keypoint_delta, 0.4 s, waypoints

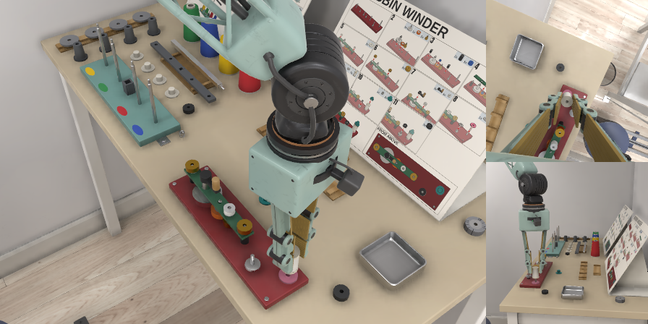R 68 696 494, 0 100 0, -66 0 -75, 27. Camera 1602, -1 71 70, 100 1 0

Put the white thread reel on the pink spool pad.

R499521500496499494508500507
